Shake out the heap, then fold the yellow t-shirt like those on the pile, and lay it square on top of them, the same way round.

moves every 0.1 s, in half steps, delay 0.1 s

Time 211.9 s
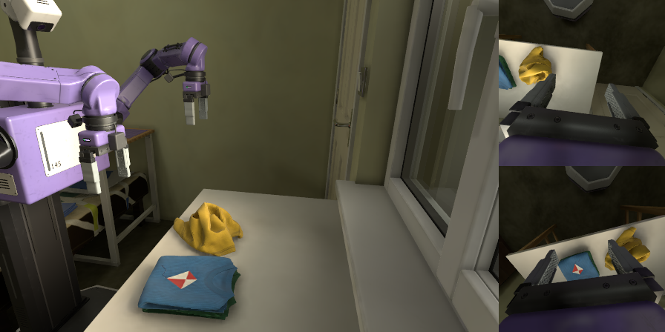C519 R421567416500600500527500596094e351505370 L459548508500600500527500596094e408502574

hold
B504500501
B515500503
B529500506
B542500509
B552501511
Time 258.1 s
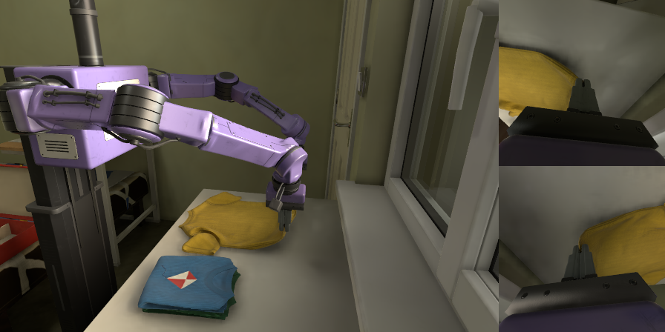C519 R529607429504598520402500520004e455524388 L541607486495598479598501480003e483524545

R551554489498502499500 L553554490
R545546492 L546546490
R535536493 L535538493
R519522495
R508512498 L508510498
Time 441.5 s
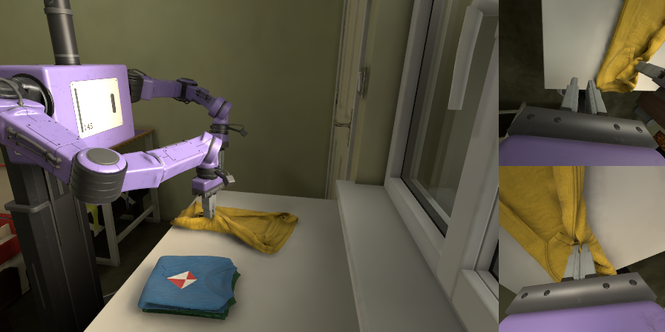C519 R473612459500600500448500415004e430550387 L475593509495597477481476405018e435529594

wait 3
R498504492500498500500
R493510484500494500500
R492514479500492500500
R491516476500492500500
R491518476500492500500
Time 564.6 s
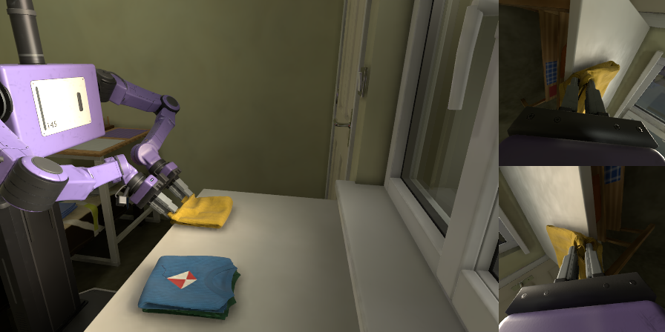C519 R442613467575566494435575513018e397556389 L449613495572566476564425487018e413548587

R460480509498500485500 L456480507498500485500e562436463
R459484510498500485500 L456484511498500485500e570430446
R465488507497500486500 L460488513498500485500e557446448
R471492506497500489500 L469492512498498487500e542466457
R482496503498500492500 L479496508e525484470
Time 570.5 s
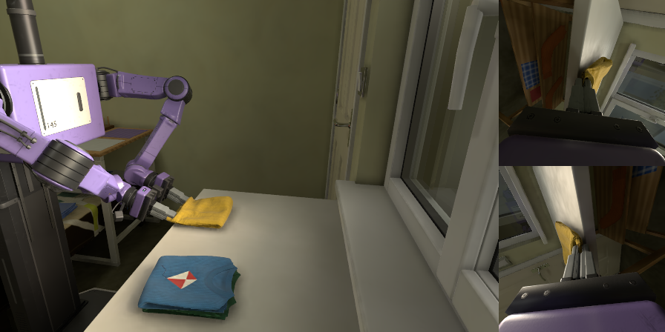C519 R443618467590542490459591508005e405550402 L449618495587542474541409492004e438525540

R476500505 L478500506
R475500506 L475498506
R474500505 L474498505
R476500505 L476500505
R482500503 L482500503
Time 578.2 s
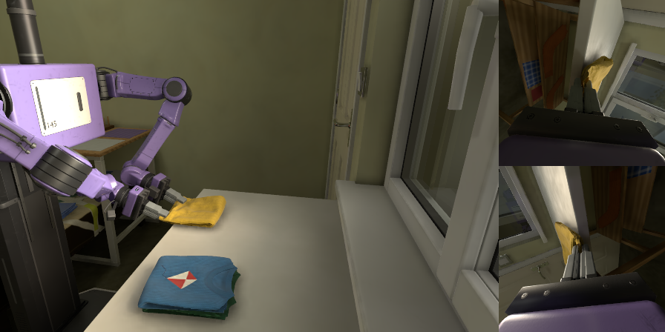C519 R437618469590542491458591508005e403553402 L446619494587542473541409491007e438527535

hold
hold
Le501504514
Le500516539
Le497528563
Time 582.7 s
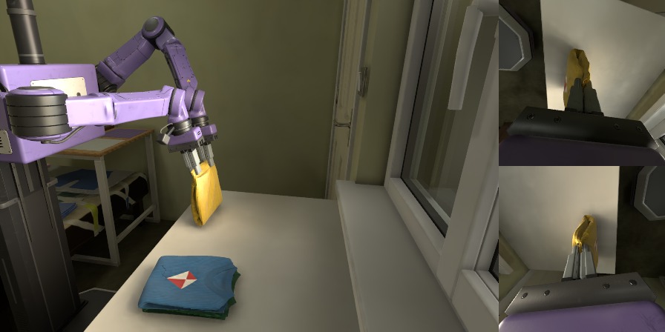C519 R464578463525597503405524520005e407521389 L470582489522597487595476480007e421475550

R504486498501500505500 L501486498501500505500
R508472495503500511500 L503472495503500511500
R512450488505500519500e503484507 L507452488505500519500e504506509
R514440480506498525500 L507442481505500526500e510514506
R513438470507498527500 L507438472504500528500e514516492
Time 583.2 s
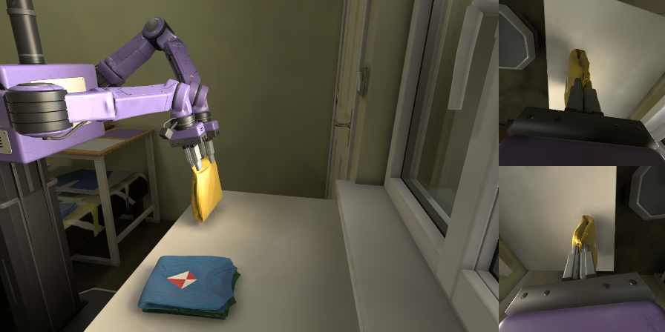C519 R465572462517598505403516520005e407519390 L471576488514598489597484480007e422476551

R512444461505498526500 L505444461505498526500e516516477
R507450446505498524500 L501452447505498524500
R503458432503496518500 L496460432504496521500
R497468419502494515500 L492468420501496517500
R493476414503494514500e481496461 L487476416502494515500
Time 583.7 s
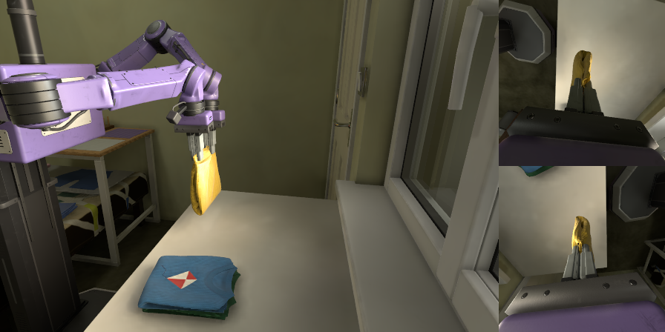C519 R467563451502600508402501518005e406514388 L472566477498600492598500482007e425479543

R490482415502494513500 L486482415
R489488417501496510500 L482488417502494508500
R488492418500496507500 L481494419
R485496419500496504500 L480496420500496504500
R484498430500496504500e474506461 L482496429500496504500
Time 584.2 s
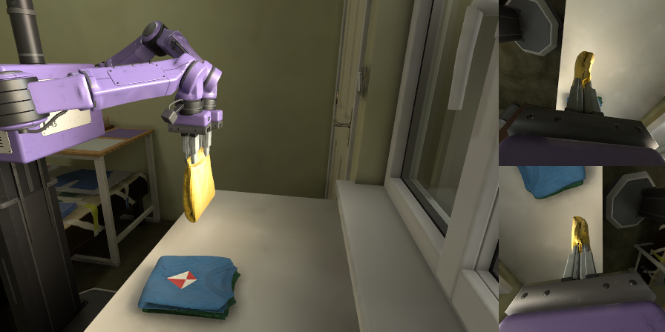C519 R465560434496599510401495515005e401514379 L469564461493600493599506485007e426482529

R487500443500496504500 L485498442500496504500
R491500464 L489500463
hold
hold
hold
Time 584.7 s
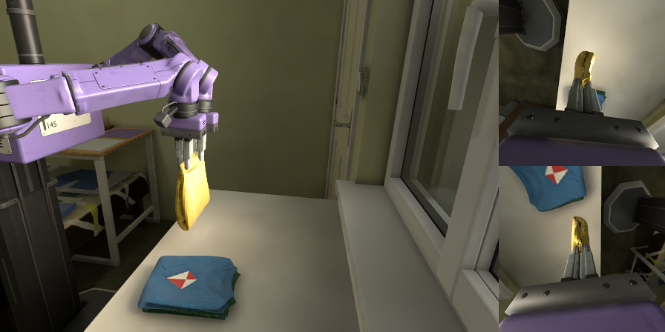C519 R463560427494599509401493513005e398515375 L467564453492599493599507487007e426484523

hold
L499500502
R499500502 B501500500
R496500502 L495498504 B502500499
R493500503 L493498503 B503500499
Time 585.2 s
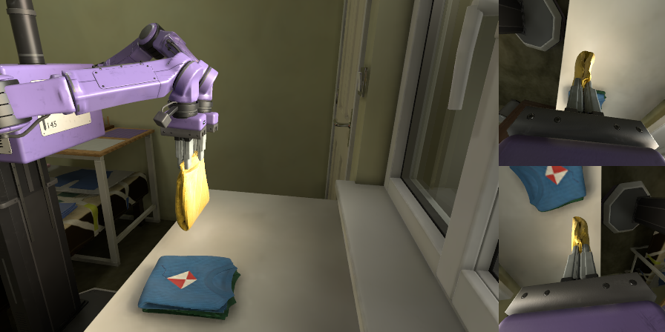C519 R463560427494599509401493513005e398515374 L467564453492599493599507487007e426483523

R491500504 L491500504 B504500498
R488500504 L488500504 B505500498
R485500505 L485500505 B506500497
R484500507 L483500509 B507500497
R482498510500498500500 L480500509500498500500 B509500496
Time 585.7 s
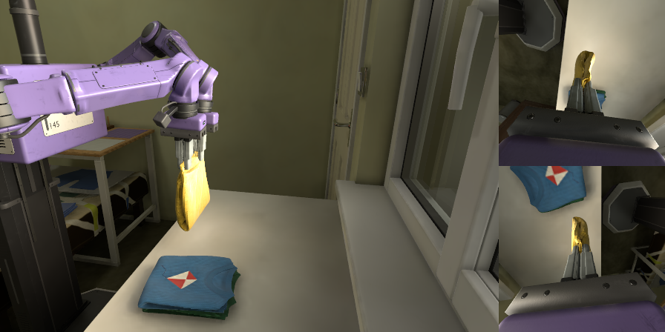C519 R463560426494599509401493514005e399514372 L467564452492599493599507486007e428482523

R479498511 L478500513 B510500496
R478500513 L477500514 B510500495
R476500513502498501500 L475498515501498503500 B510500495
R474500517 L471498518 B512500495
R473500519502496501500 L468498518501498503500e493484524 B513500495
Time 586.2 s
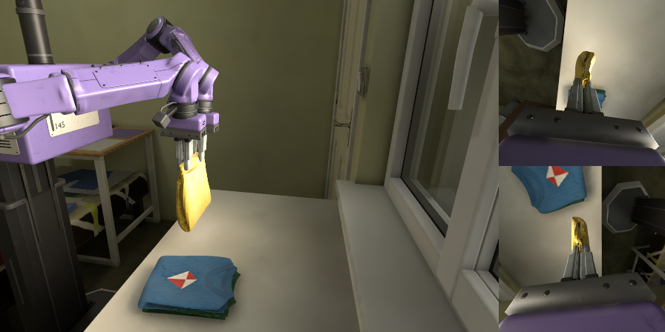C519 R463560425495599510401493514005e401514368 L467564452492599493599507486007e433478524

R472500520 L470500519500496500500e492482525 B513500494
R470500519499496502500 L467502520 B514500494
R466498522e494500494 L464500521 B515500494
R466500522499496502500e494502494 L463500522502498501500 B515500494
R465500523e496504495 L462500524501496503500 B515500493
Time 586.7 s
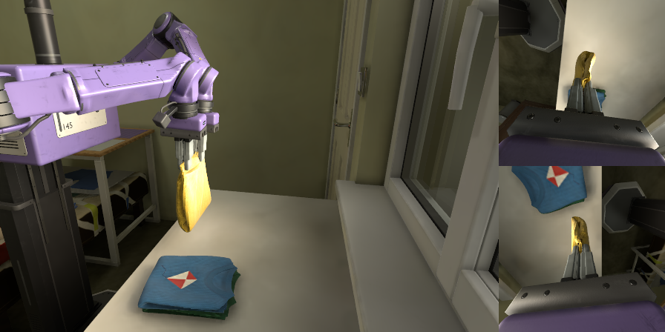C519 R464560425494599510401493514005e405514364 L468564451492599492599507485007e439474525

R465500523 L461500526 B516500493
R464500525500496500500 L460498525 B517500493
R464500525 L459500526500496500500 B517500493
R463500527500496500500 L459500526 B517500493
R461498526502496501500 L458500528500496500500 B517500492
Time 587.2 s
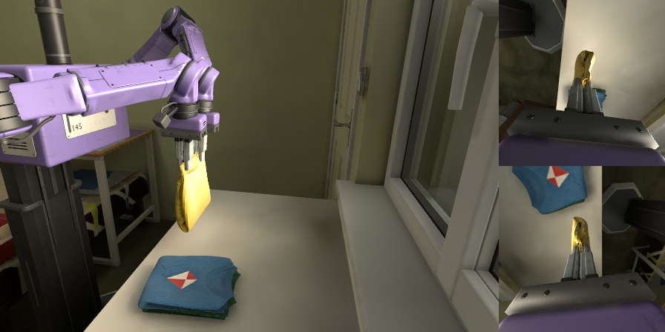C519 R464560425494599509401493515005e409513359 L468564451492599492599507485007e446470525

R460498528 L458498528 B518500492
R460500528501496503500 L459500526501496503500 B518500492
R462500529499496502500e500498500 L460500528501496503500 B518500493
R462500529499496502500 L459500529 B517500493
R462500529500496500500 L459500529500496500500 B517500493
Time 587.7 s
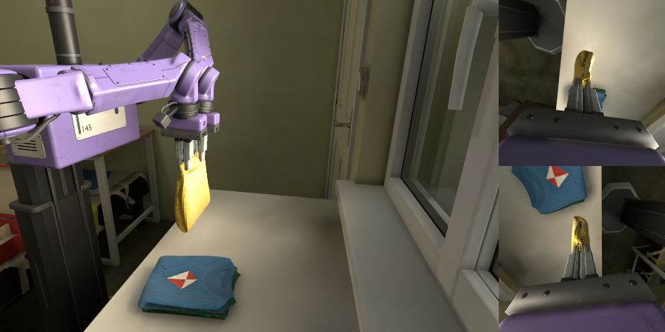C519 R464560425494599509401493515005e414512355 L468564451491599492599507485007e452466524

R460500528500496500500 L458498528500496500500 B517500492
R461500526500496500500 L459498526 B517500492
R464500525502496501500 L460500525502496501500 B516500493
R466500526502496501500 L461500526502496501500 B516500494
R466500526502496501500e502500501 L462500529e484490523 B516500494
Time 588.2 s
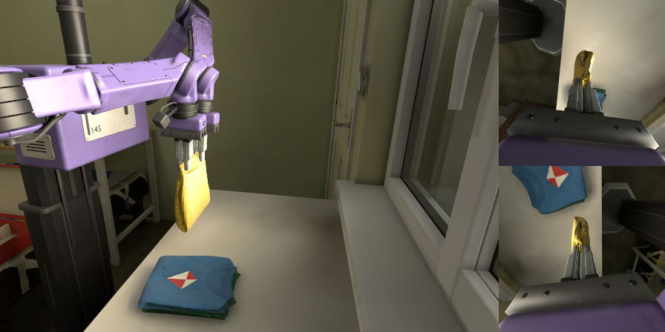C519 R464560425494599510401493515005e419511351 L468564451492599493599507485007e458462523

R467500524500496500500e503502502 L463500527499496502500e485490526 B515500493
R468500523499496502500 L464500525499496502500e486492524 B514500493
R468498523499496502500 L466500522e484490519 B514500494
R471498522 L468500523502496501500e485490517 B513500495
R473500521500496500500 L471500522 B512500495
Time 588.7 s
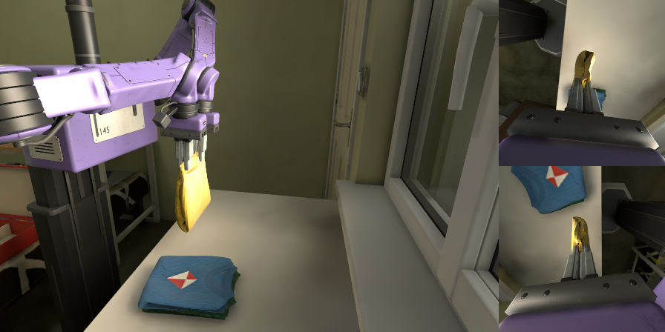C519 R464560425494599509401493515005e424511348 L468564452492599492599507485007e463460523

R476500521 L472500520 B511500495
R477500519 L473498519500496500500 B511500496
R478500517500498500500 L475498518 B510500496
R479500515 L478500517 B509500496
R482500515502496501500 L480500514 B508500496
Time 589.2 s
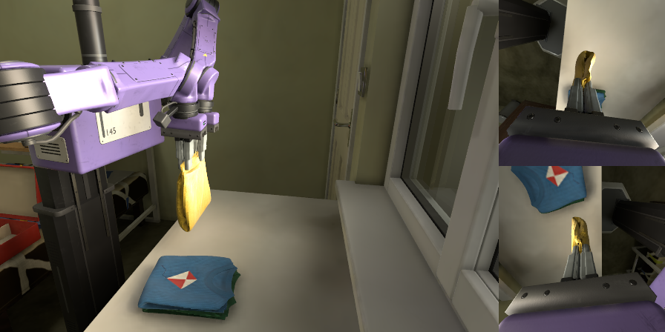C519 R464560426494599509401493515005e428510346 L467564452492599493599507486007e466458523

R483498513 L481500512499498502500 B507500497
R487498511 L484500511 B506500498
R489498510500498500500 L487500511 B504500499
R492500509 L489500510502498501500 B503500499
R493500508 B503500499
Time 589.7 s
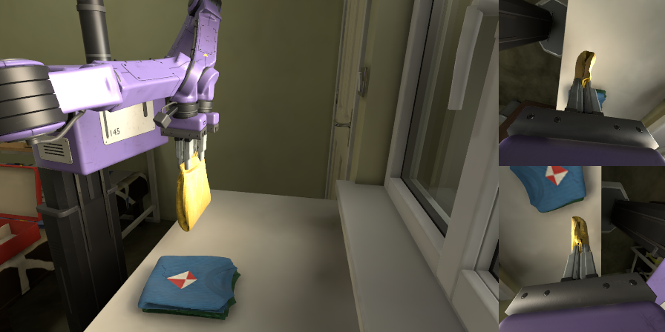C519 R463560426494599510401493514005e430509345 L467564453492599492599507486007e467457523

L495498504
L499500502
R499500502 L499500502
R498500503500498500500 L498500503
hold
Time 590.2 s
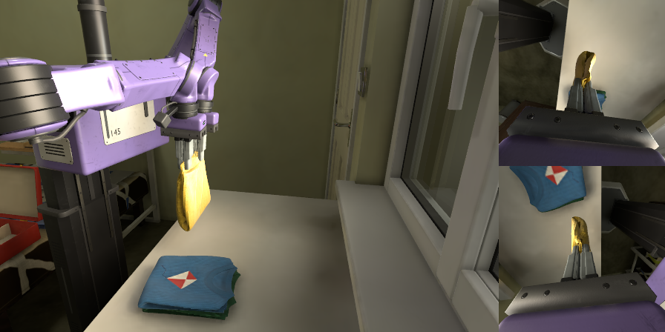C519 R463560426494599510401493514005e431509345 L467564453492599493599507486007e467457523

R500500500
hold
hold
hold
hold
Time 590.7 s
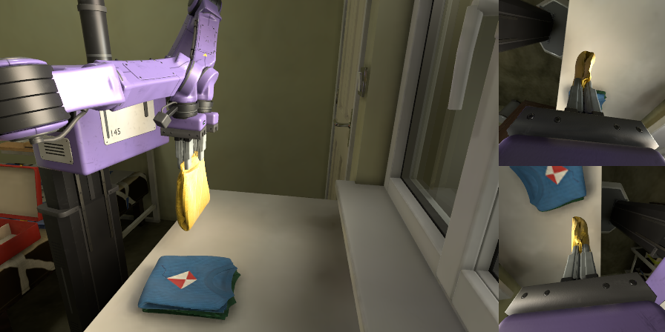C519 R463560427494599510401493513005e431509345 L467564453492599493599507486007e467457523

hold
hold
hold
hold
hold
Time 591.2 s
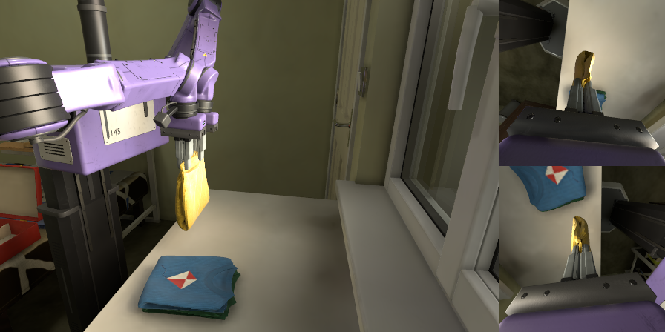C519 R463560427494599510401493513005e431509345 L467564453492599493599507486007e467457523

hold
hold
hold
hold
R496500488 L496500488
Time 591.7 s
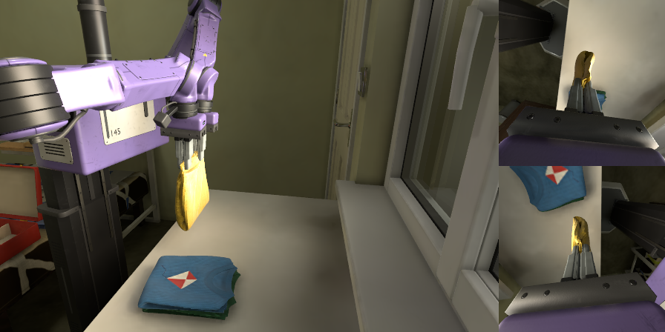C519 R463560427494599510401493513005e431509345 L467564453492599493599507486007e467457523

R492500474501498503500 L489500475501498503500
R486500454 L481500454
R480500437500496504500 L474500438500496504500
R477500426500496504500e436514459 L471500427500496504500
R476500423500496507500 L471500424499496506500
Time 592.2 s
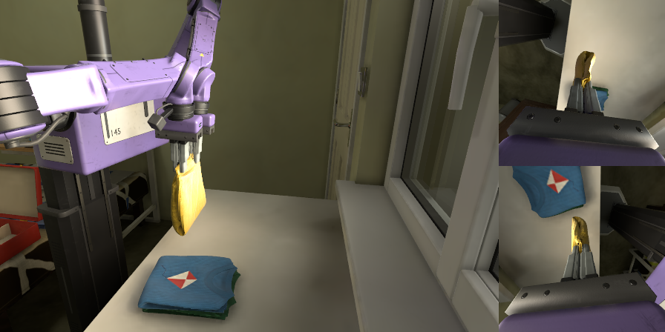C519 R461560418493599510401492512005e423510340 L464564444490599493599509488007e468457514

R476500423500496507500 L472500423499496506500
R478500424500496507500 L473500424499496506500
R478502424 L474500422499496506500
R476502423499496506500 L476502423500496507500
R476502423499496506500e432516478 L476502423500496507500
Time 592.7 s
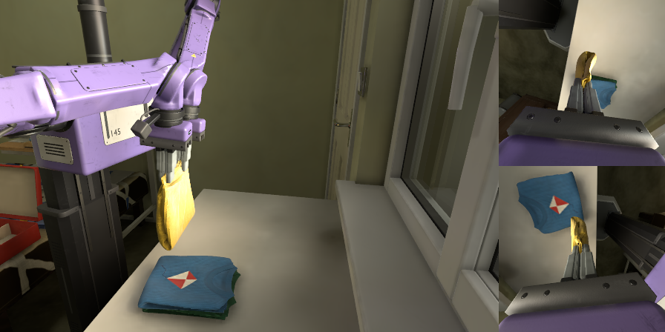C519 R456560403489599510401488509005e408512333 L459564429487599493599512490007e468460500

R479504422499496509500 L476504423500496507500
R481508423501498510500 L478508424499496509500
R483512423501498510500 L481512423499498509500
R486516422500498512500 L483518423498498511500
R490520424498498511500 L485520424498498511500
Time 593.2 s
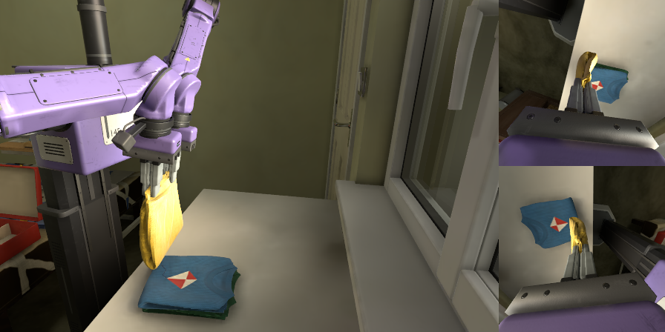C519 R452562387483598511402482507005e396515330 L454566414482598493598518492007e469465487

R493518433499498509500 L489518433499498509500
R494516448 L492514447500498507500
R496510467500498504500 L496510467
hold
R498502496499500502500
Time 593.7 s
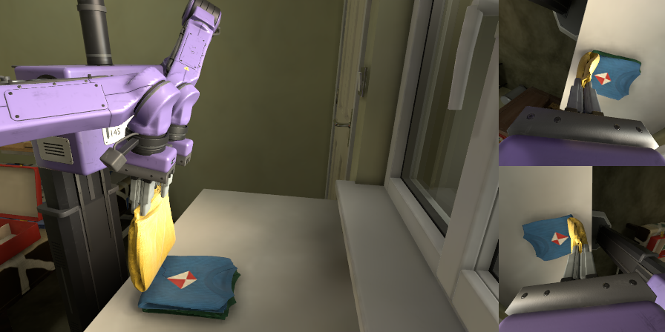C519 R451565377478597510403478506005e391517330 L453569404477597493597522493007e470471479

R500500500
hold
hold
hold
hold
hold
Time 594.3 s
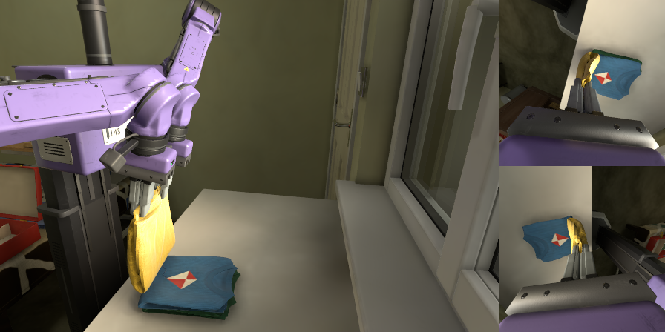C519 R451565377478597510403477507005e391517330 L453569404477597493597522493007e470471479

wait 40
R493506500501500503500 L493506500501500503500
R487514499501500505500 L487514499500500504500
R487526499501500510500 L487526499501500510500
R494534499501500514500 L492534498501500514500
R510536499501500517500 L508536498500500519500
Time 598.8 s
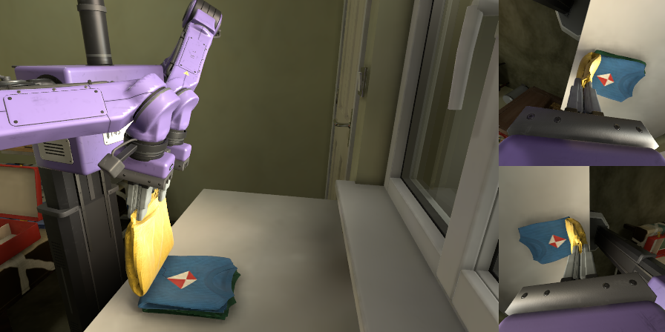C519 R450568377474596511404473506005e391517329 L451572403474596493596526494007e472474477

R525534497500500519500 L523534497501500522500
R537528497500500519500e565512508 L536526498499498521500
R543522498500500519500 L540522499500498519500
R546518497501500517500 L542518500501500517500
R546516497501500517500 L542518500501500517500
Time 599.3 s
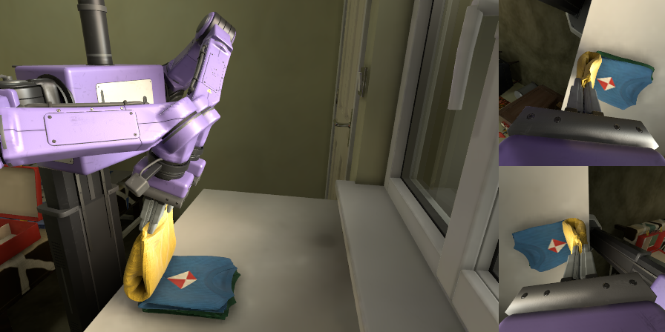C519 R456574376462592511408461506005e403519331 L457577403461592494592539494007e481483478

R546518497501500514500 L543518498501500517500
R546522497501500514500 L541520497501500517500
R545524499501500514500 L539520498501500514500
R543526498501500514500 L539522498501500514500
R541526497501500514500 L538524499501500514500
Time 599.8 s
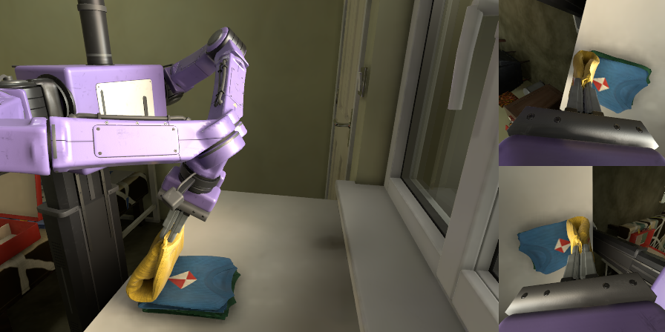C519 R465578376452587512413451506005e416520335 L465581402451587494587548494007e487492478

R539526498501500514500 L536526498501500514500
R533524499500500512500 L531524500502500513500
R526520499501500510500 L524520498501500510500
R516514500 L514512499500500507500
hold
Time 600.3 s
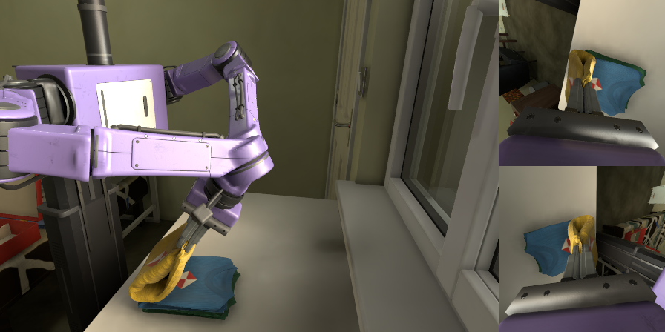C519 R472583375445583513417444506005e424521340 L471586402444583495583555494007e491500478

hold
hold
hold
R505506499501500503500 L504504500501500503500
R513512498500500504500 L512512500501500505500
R523522497499500509500 L520520498501500510500
